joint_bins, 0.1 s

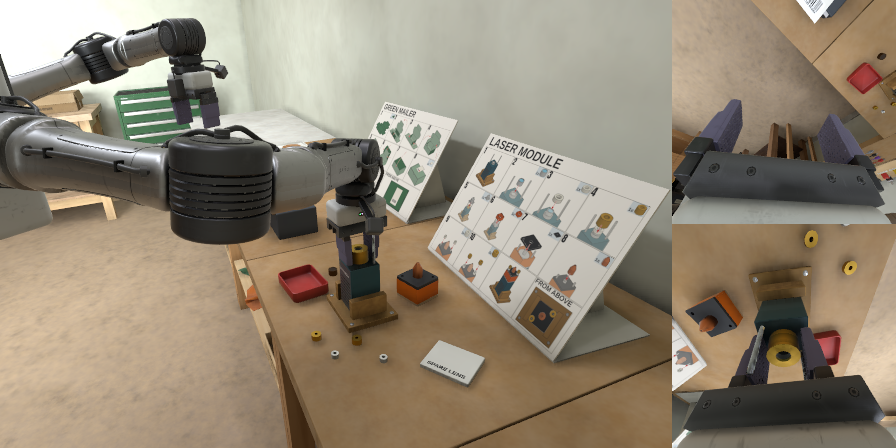R joints 72 82 -83 100 86 -80 -46, 433 -530 124, 0 0 -100, -90 44 0, 41. L joints 103 6 -85 94 103 -96 89, 441 -80 330, 0 0 -100, 0 -100 0, 94. Torso joints 361. Base. Camera -128 -963 495, 69 60 -40, 63 -77 -6

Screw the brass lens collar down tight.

129 129 130 129 129 125 110 111 128 128 128 128 128 128 128 255 128 128 128 128
